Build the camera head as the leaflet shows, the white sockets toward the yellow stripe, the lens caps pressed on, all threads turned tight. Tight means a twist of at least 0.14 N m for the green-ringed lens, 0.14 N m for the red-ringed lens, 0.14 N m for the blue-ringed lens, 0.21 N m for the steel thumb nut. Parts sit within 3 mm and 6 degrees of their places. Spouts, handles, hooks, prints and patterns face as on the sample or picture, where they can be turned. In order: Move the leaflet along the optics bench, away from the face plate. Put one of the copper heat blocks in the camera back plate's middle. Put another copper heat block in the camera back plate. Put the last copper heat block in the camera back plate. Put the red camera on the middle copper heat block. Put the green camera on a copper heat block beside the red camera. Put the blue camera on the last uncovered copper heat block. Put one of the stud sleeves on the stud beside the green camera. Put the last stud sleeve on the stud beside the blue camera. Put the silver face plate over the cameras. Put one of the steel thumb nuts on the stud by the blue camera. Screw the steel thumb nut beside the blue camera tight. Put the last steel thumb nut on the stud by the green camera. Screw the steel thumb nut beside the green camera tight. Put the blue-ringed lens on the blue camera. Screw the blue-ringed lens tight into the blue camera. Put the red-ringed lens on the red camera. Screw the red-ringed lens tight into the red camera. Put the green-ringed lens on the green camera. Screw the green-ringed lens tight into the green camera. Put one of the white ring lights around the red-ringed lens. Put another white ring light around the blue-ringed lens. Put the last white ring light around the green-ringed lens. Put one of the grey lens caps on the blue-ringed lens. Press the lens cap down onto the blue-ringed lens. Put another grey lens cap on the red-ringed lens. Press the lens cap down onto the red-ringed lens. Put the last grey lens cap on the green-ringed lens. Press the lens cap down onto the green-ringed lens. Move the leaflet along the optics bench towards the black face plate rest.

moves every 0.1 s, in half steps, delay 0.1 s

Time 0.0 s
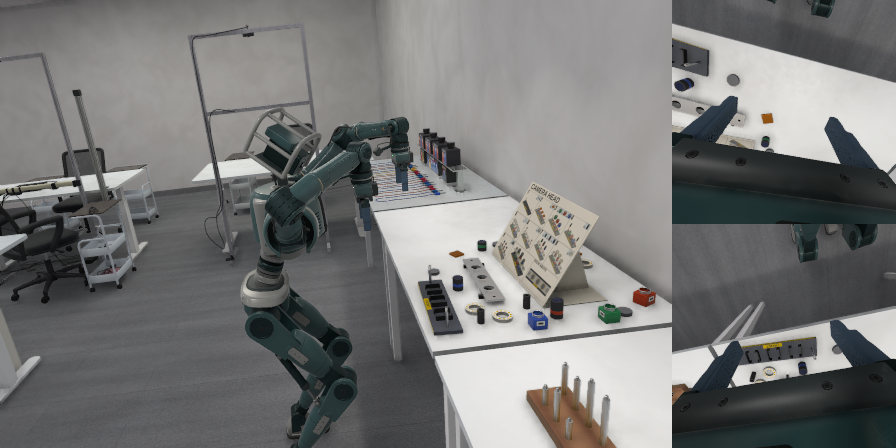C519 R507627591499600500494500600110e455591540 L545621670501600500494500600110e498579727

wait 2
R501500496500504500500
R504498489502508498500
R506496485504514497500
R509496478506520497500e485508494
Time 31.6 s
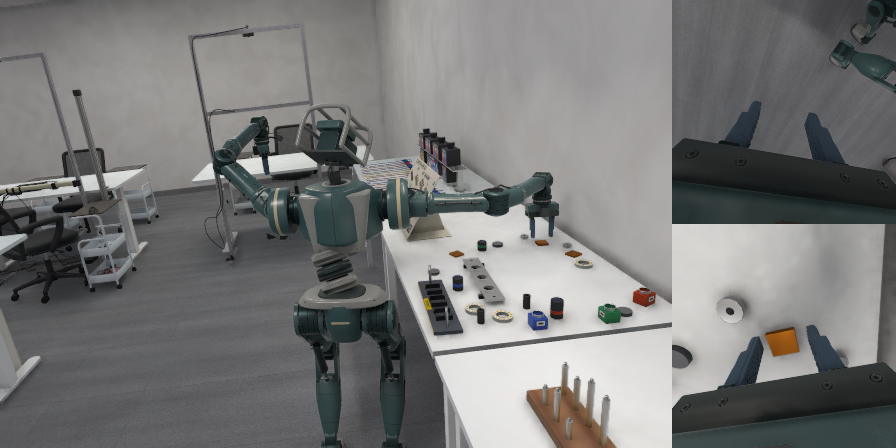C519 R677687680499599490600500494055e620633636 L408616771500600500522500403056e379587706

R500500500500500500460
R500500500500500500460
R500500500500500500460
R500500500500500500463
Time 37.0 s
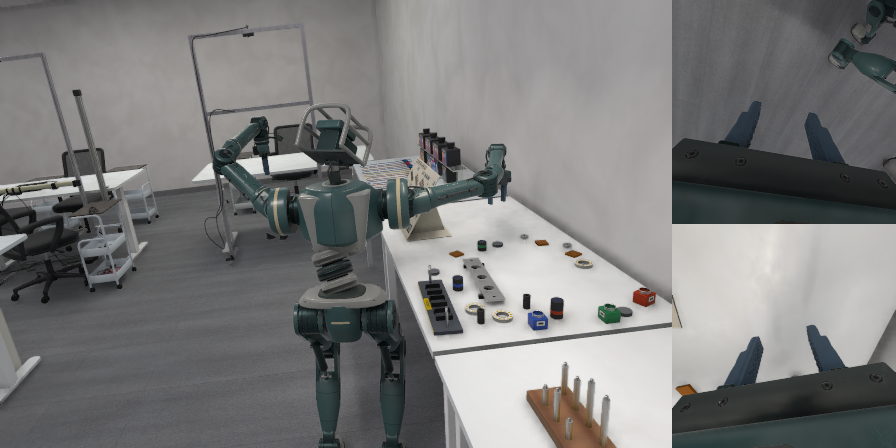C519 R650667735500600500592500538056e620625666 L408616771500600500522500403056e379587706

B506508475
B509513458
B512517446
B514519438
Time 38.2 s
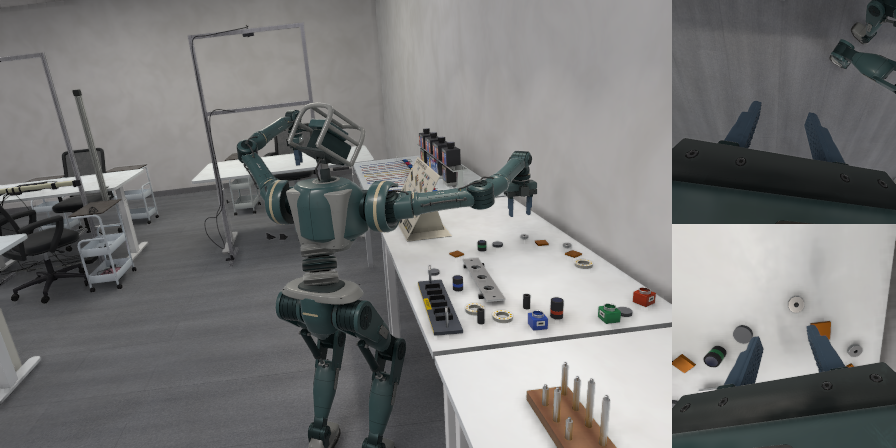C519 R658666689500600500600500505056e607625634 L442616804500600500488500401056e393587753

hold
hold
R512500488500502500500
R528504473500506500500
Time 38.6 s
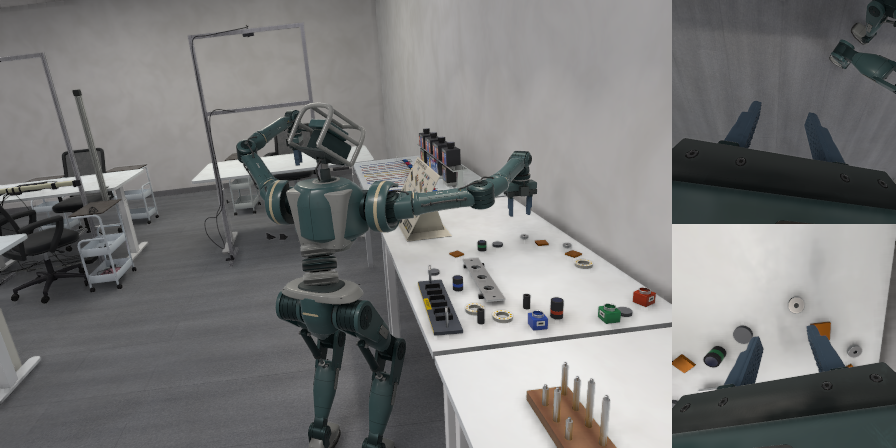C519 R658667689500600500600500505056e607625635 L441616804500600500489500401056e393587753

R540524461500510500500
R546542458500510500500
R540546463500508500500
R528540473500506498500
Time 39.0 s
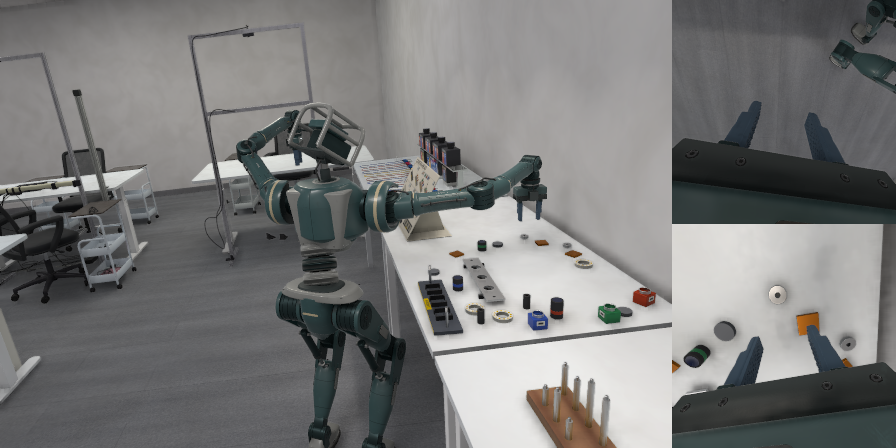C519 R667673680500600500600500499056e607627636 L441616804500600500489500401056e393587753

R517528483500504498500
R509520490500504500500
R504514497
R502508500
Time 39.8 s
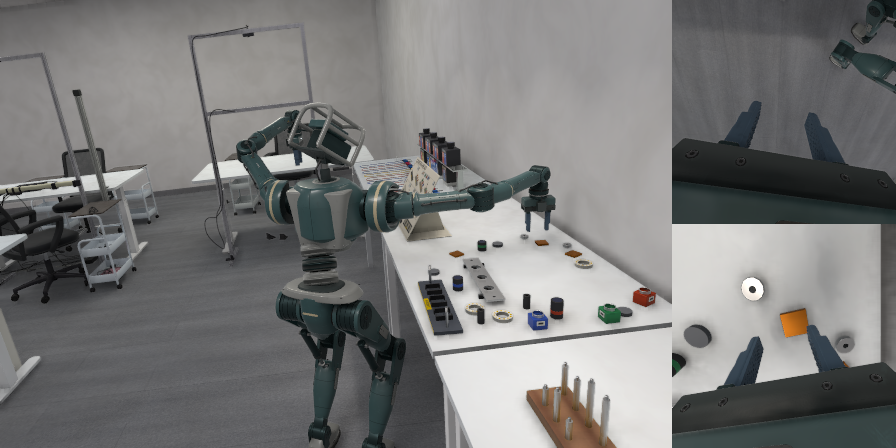C519 R671680677500600500600500495056e607628636 L441616804500600500489500401056e393587753

R512520500
R524538500
R522542500
R514534500500502498500
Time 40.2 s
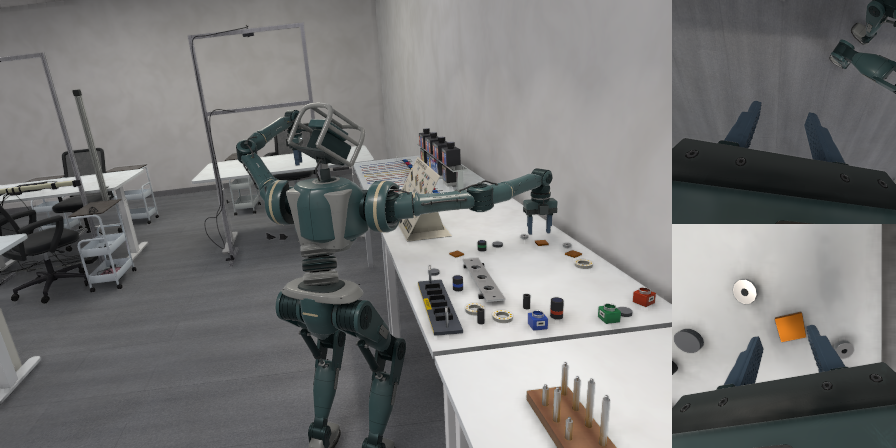C519 R674685677499600500600501495056e608630641 L442616804500600500489500401056e393587753

R506520499
R502512500
hold
R500502500
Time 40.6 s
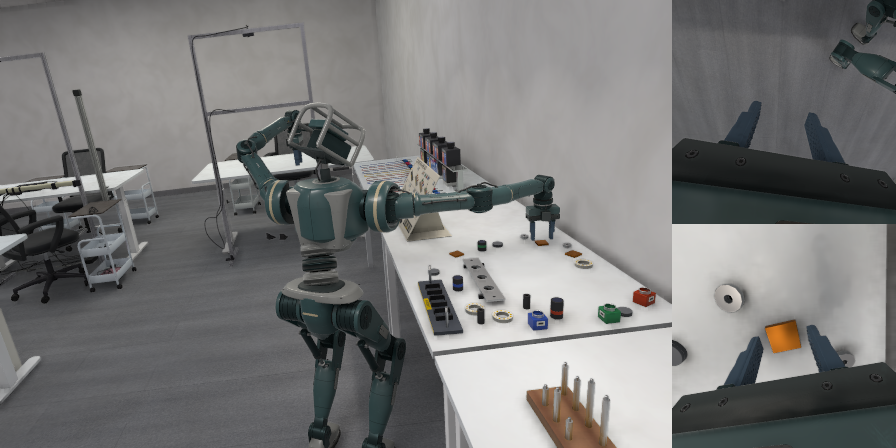C519 R675690677500600500600500494056e608631642 L441616804500600500489500401056e393587753

R500500500500500500460
R500500500500500500460
R500500500500500500460
R500500500500500500460
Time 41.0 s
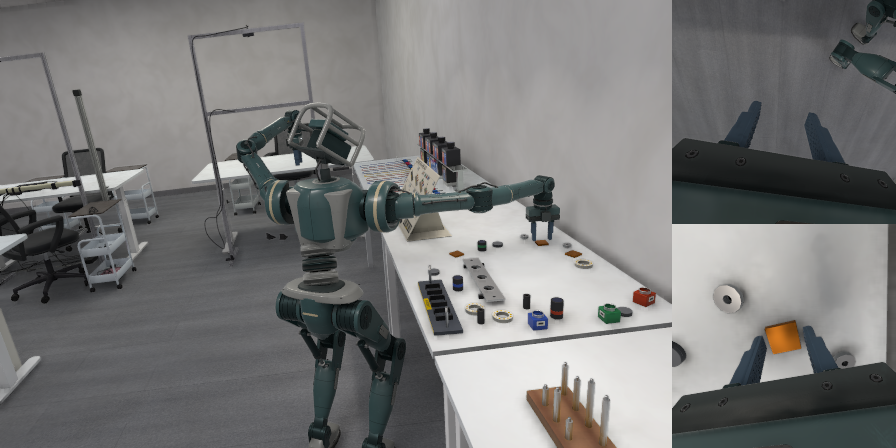C519 R675690677500600500600500494043e608631642 L441616804500600500489500401056e393587753

R500500500500500500466
hold
hold
hold
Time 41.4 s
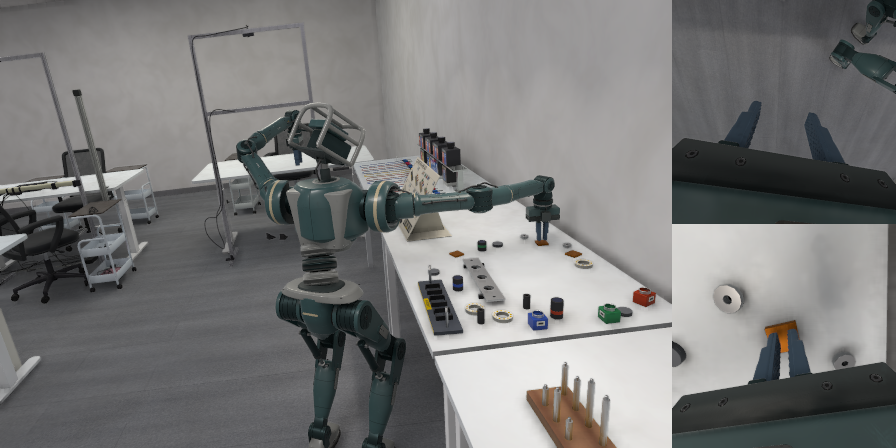C519 R675690677500600500600500494002e608631642 L441616804500600500489500401056e393587753

hold
hold
R500500500500500500540
R500500500500500500540
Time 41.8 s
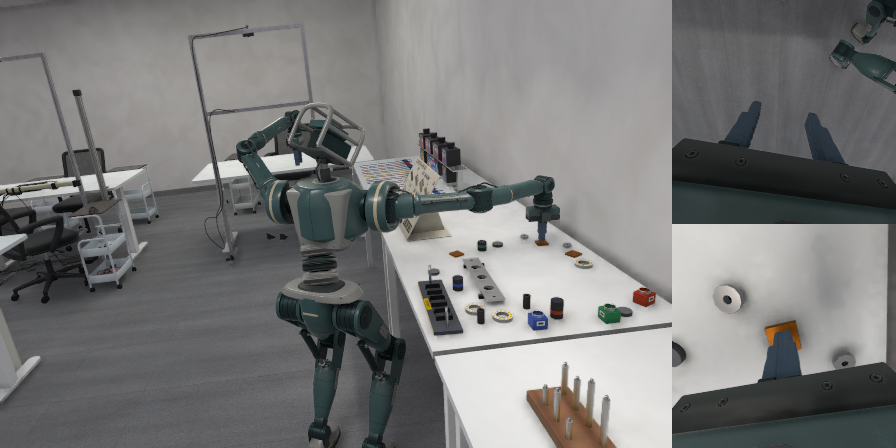C519 R675690677500600500600500494000e608631642 L441616804500600500489500401056e393587753

R500500500500500500540
R500500500500500500540
R500500500500500500536
hold
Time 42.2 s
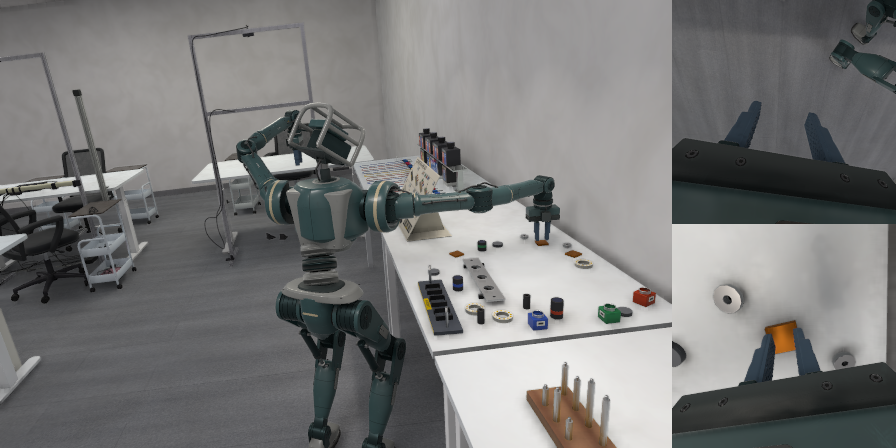C519 R675690677500600500600500494029e608631642 L441616804500600500489500401056e393587753

hold
hold
hold
hold
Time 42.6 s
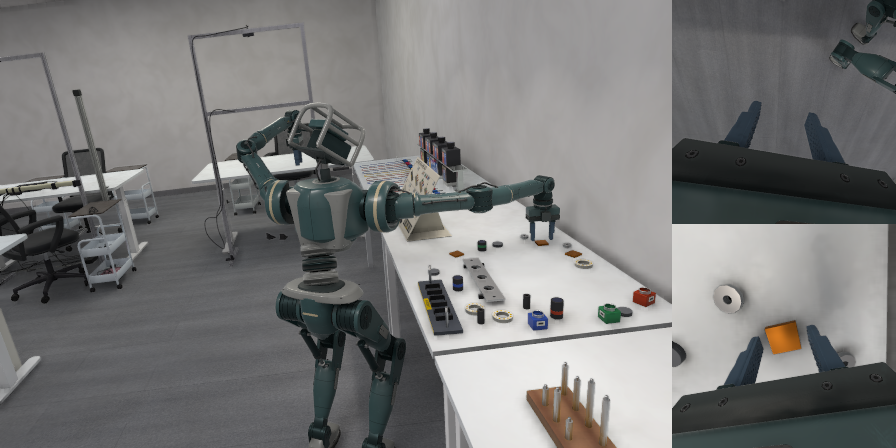C519 R675690677500600500600500494056e608631642 L441616804500600500489500401056e393587753

R500488500
R500468500
R500460500
R500464500
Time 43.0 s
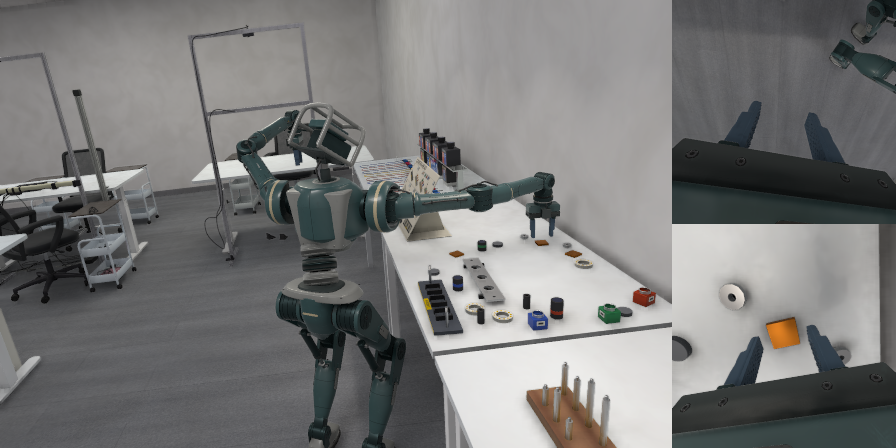C519 R675684677500600500600500494056e608630642 L441616804500600500489500401056e393587753

R498476500
R500486500
R500492500
hold
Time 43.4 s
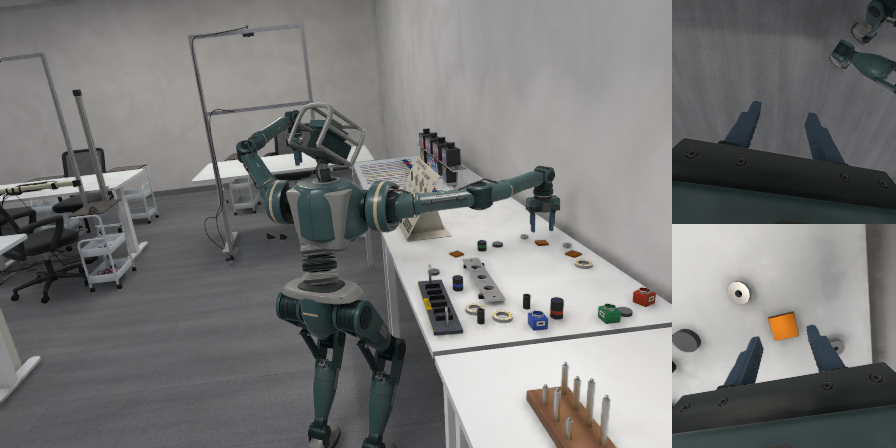C519 R675680677501600500600499494056e608628642 L441616804500600500489500401056e393587753

hold
hold
R500480500
R500460500
R500452500
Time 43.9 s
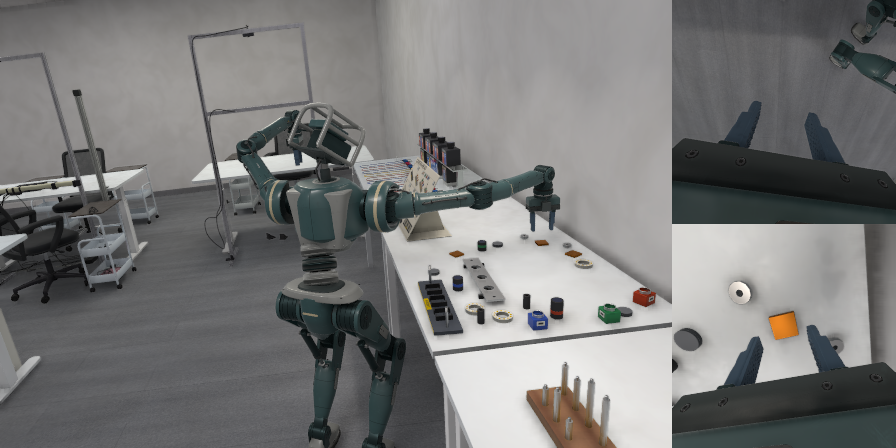C519 R675678677501600500600500494056e608628642 L442616804500600500489500401056e393587753

R500456500
R500466500
R500478500
R500488500
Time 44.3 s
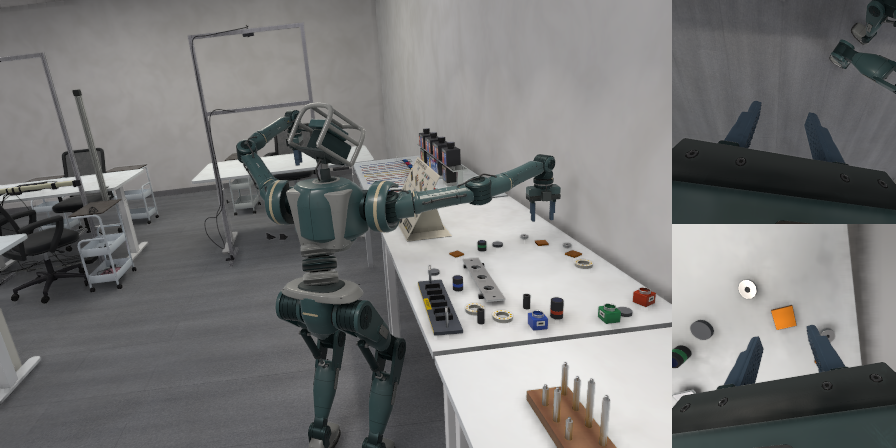C519 R675668677501600500600499494056e608624644 L441616804500600500489500401056e393587753

R500494500
R500496500
hold
hold
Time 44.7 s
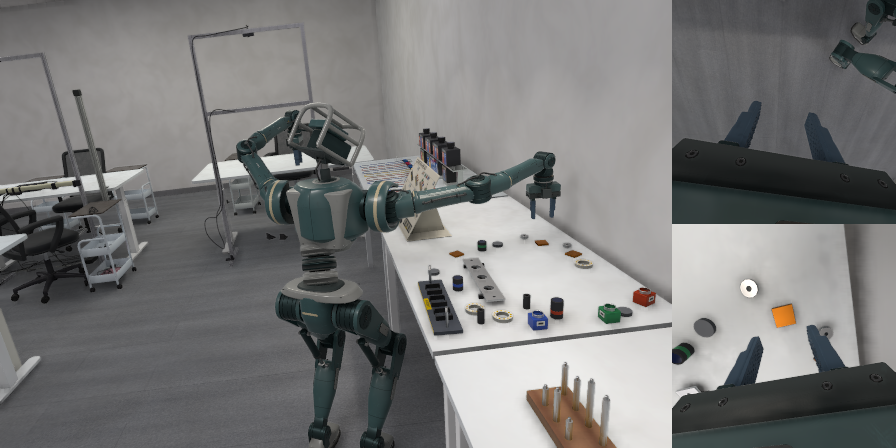C519 R675667677501600500600499494056e608623645 L441616804500600500489500401056e393587753

hold
B504502500
B515506501
B528511502
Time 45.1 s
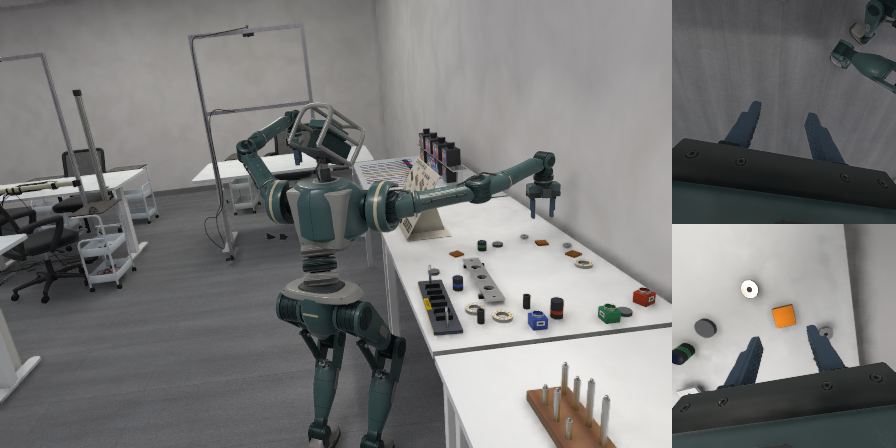C519 R675667678501600500600499494056e608623645 L441615805500600500489500401056e393587753

B534514502
B528512501
R498500498500500502500 B514507500
hold
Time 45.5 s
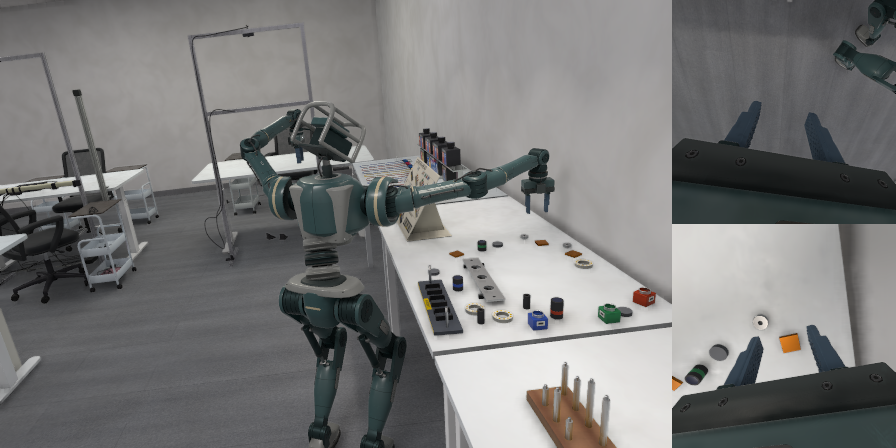C519 R676667694500600500600500495056e609623661 L442616820500600499489499401056e394587768

hold
R502500498
hold
hold
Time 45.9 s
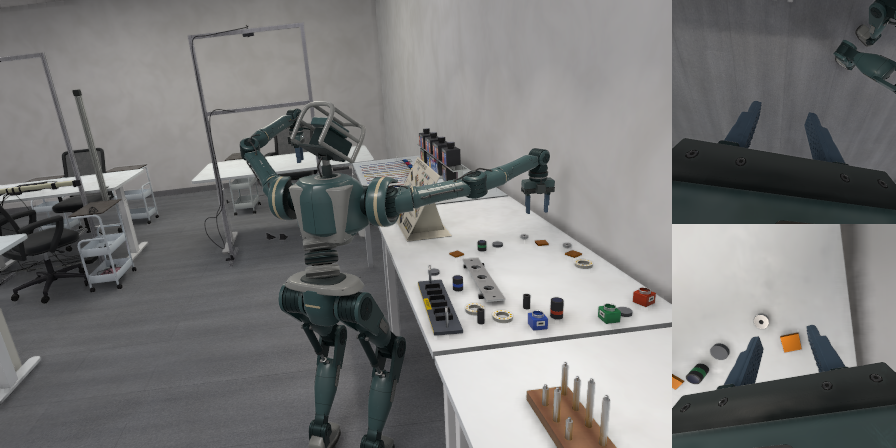C519 R676667693500600500600500495056e609623661 L442616818500600500489500401056e394587767

hold
R499506482
R495516460
R495538444
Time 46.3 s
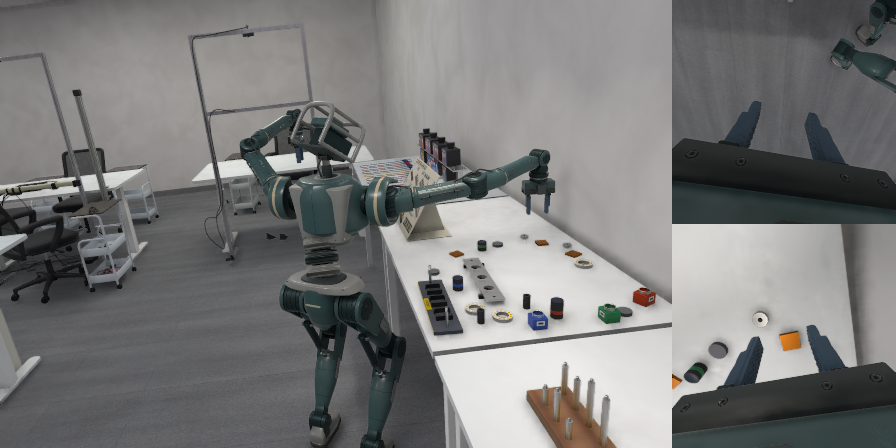C519 R676668690500600500600500495056e609624659 L442616819500600500489500401056e394587767

R496556440
R495560448
R496552462
R498536476
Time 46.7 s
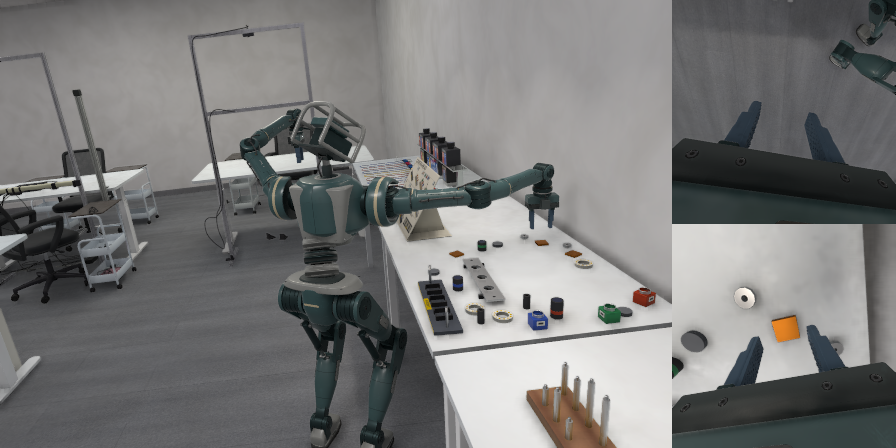C519 R675681678500600500600500495056e607629644 L442616818500600500489500401056e394587767

R500524486
R499516494
R500508498
R500504500
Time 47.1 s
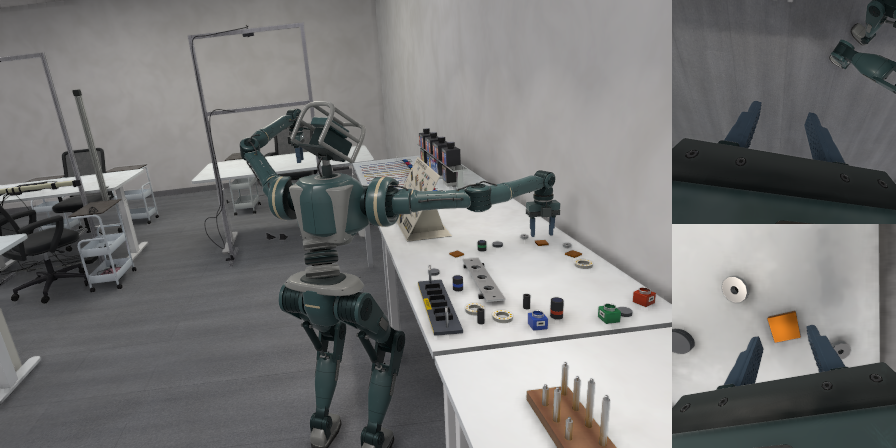C519 R675685676500600500600500495056e607630642 L442616818500600500489500401056e394587767

hold
hold
hold
R502516500500500498500
R502532500
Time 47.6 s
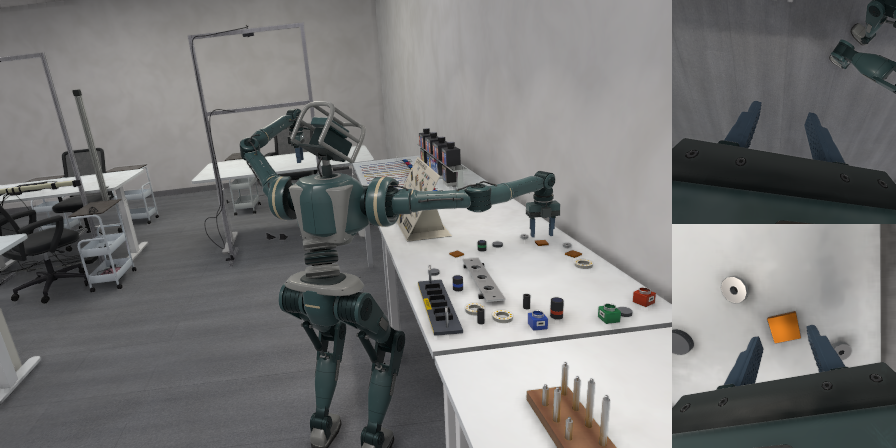C519 R675685676500600500600500495056e607630642 L442616818500600500489500401056e394587767

R502532500
R500524500
R500514500
R500508500
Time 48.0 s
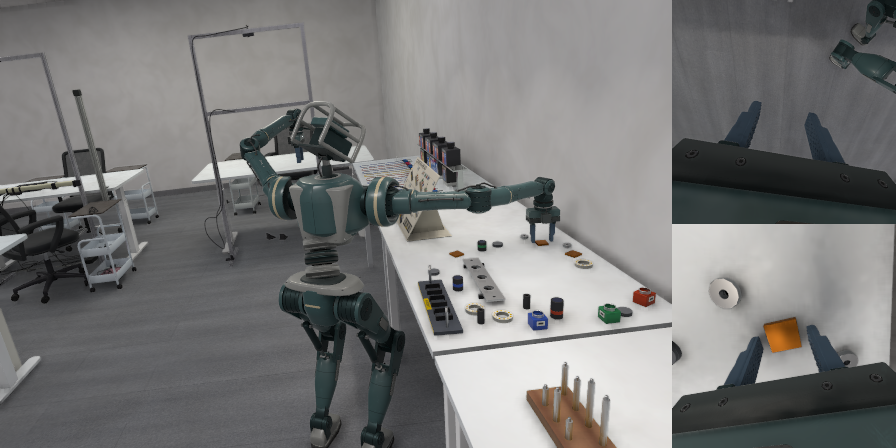C519 R675691676500600500600500495056e607632642 L442616818500600500489500401056e394587767

hold
R500502500
R500500500500500500460
R500500500500500500460
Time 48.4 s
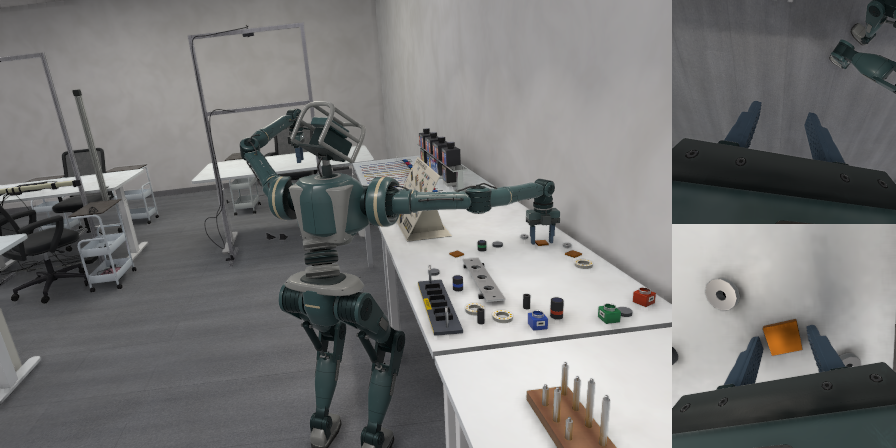C519 R675693676500600500600500495056e607632642 L442616818500600500489500401056e394587767

R500500500500500500460
R500500500500500500460
R500500500500500500490
R500500500500500500490
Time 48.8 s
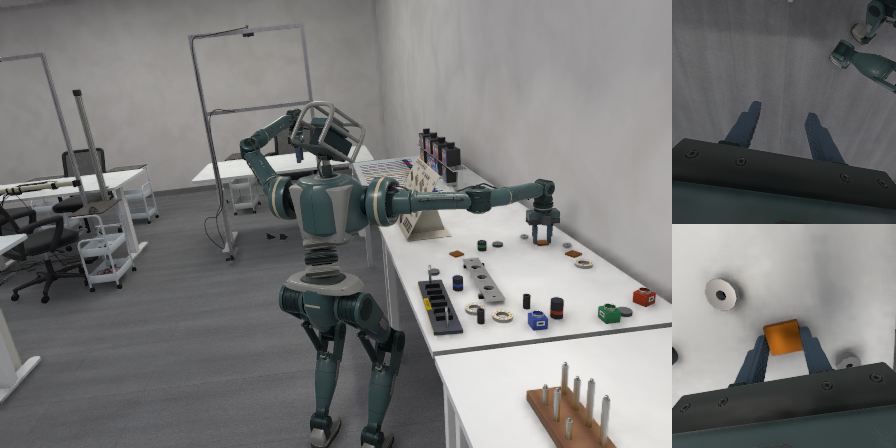C519 R675693676500600500600500495039e607632642 L442616818500600500489500401056e394587767

R500500500500500500490
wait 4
R498474500500496500500
R496444503500494500500
R486422513500490500500
R474414525500486500500
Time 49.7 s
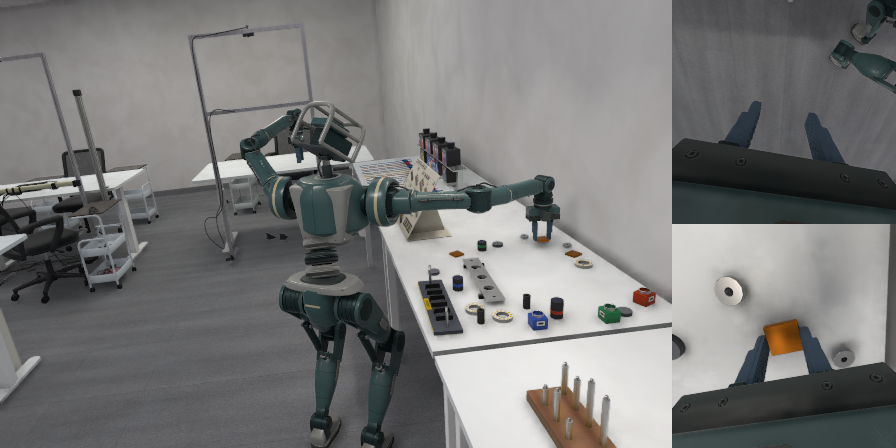C519 R675687676500600500600500497039e607631642 L442616818500600500489500401056e394587767

R462418537500484500500
R451426547500484502500
R444438554498482502500
R437450561500482500500
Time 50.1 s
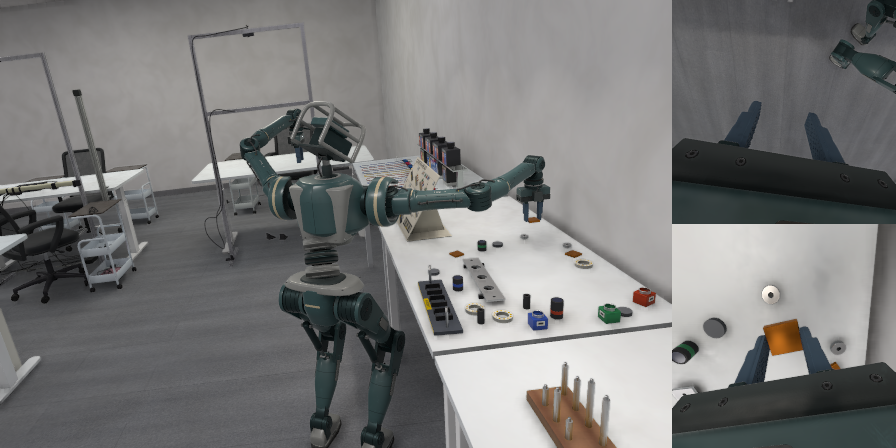C519 R667668683501600500600499509039e606628640 L442616818500600500489500401056e394587767

R432460564500484500500
R430468567500484502500
R430476568500484502500
R429482571500484502500e504486522
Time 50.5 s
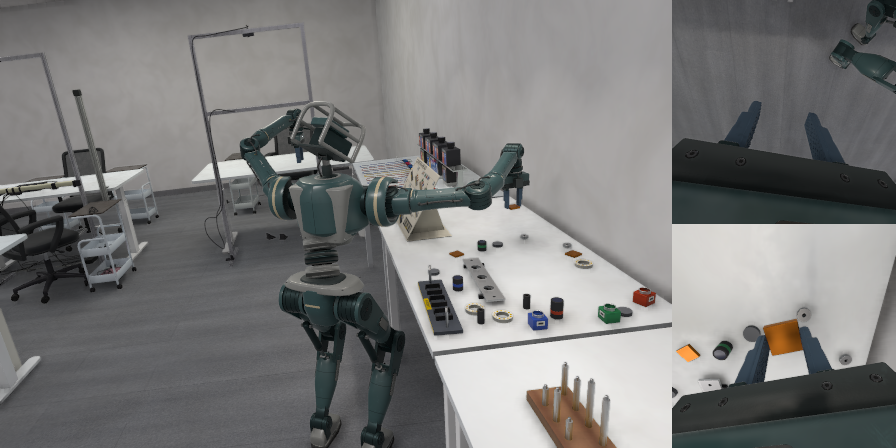C519 R650658699501600500597499523039e607627642 L442616818500600500489500401056e394587767

R427488571500484500500
R428492569500484500500
R435502562500486500500
R444508554500488502500
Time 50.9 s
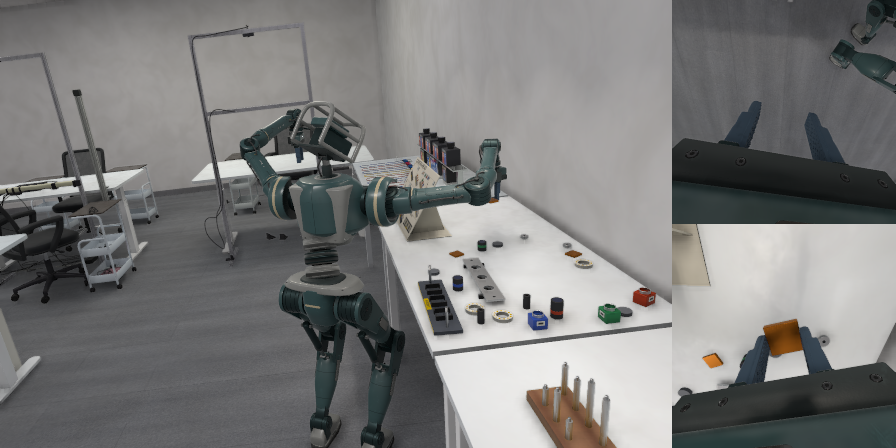C519 R636656713501600499594499534039e607625646 L442616818500600500489500401056e394587767

R460510537500490502500
R475510522500494500500
R490508512502496500500
R497506507
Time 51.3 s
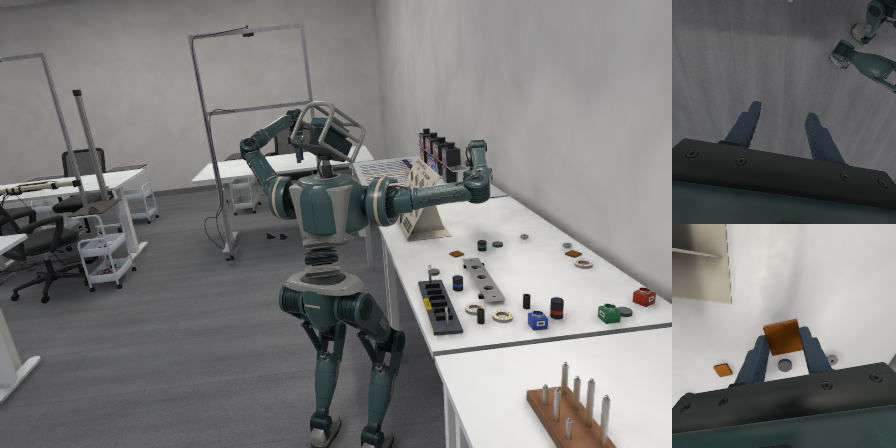C519 R626659721500600499591500540039e608625651 L442616818500600500489500401056e394587767

R498504500
hold
hold
hold
